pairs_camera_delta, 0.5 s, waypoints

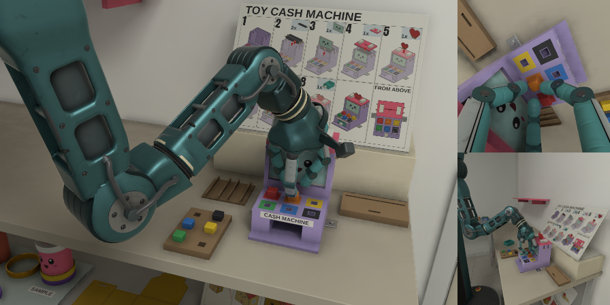R 116 52 773, 5 79 61, -97 17 -14, 21, tips 0 -19 153, 16 9 152, -16 9 152. Base. Camera 456, 3 -91 -42

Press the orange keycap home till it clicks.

position x=+0 y=+1 z=+2 rotation rx=-0.9 ry=-0.2 rz=+0.5 grip=-16 thumb thumb_x=+0 thumb_y=+8 thumb_z=+0 index index_x=-7 index_y=-4 index_z=+0 middle middle_x=+7 middle_y=-4 middle_z=+0 | base forward=+0 left=+0 turn_left=+0.0
